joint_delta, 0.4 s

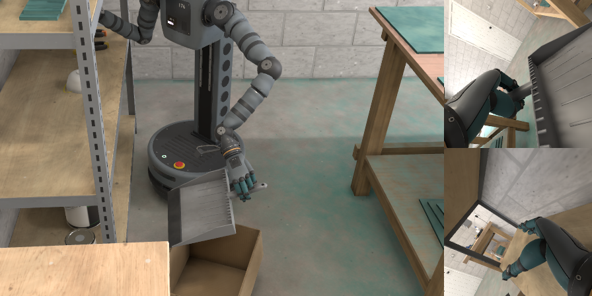R joints -15 24 34 135 78 -49 62, 407 -217 818, 49 87 0, 87 -48 -5, 96, tips 15 -12 123, 21 106 124, 4 106 125, -13 107 122, -28 104 102. L joints 40 70 -81 81 7 -64 98, 391 557 500, -7 48 -88, -67 -67 -31, 0, tips 15 -37 122, 23 -48 123, 6 -48 123, -10 -44 56, -22 -41 51. Torso joints 460. Camera 1413 1245 1601, -63 -49 -59, -64 77 4

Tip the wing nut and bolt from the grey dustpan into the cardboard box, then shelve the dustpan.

R500500500500499500500500 L535634556695540578478500t503479492i496514493m500501500r500500499l500500500
